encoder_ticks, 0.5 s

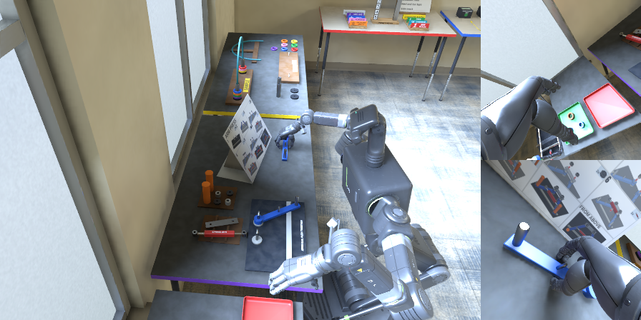R joints 120 132 -114 104 84 -50 -16, 236 -630 14, 1 0 -100, 97 -22 1, 42, tips 15 18 124, 23 75 125, 6 75 125, -10 40 66, -21 40 59. L joints 111 76 -55 90 91 -99 3, 449 459 372, 0 0 -100, -98 21 0, 96, tips 15 12 123, 21 -106 124, 4 -106 125, -13 -107 122, -28 -104 102. Torso joints 185. Base. Camera 664 1043 1313, -8 -77 -63, -99 10 0
3414,3555,757,3234,3006,1482,1870,42,15,18,124,23,75,125,6,75,125,-10,40,66,-21,40,59,3309,2914,1424,3075,3086,919,2087,96,15,12,123,21,-106,124,4,-106,125,-13,-107,122,-28,-104,102,185,0,0,2048

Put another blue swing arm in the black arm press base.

3414,3555,755,3234,3005,1483,1870,33,15,23,124,23,70,125,6,71,125,-10,40,66,-21,40,59,3312,2912,1426,3074,3085,915,2088,96,15,12,123,21,-106,124,4,-106,125,-13,-107,122,-28,-104,102,184,0,0,2048
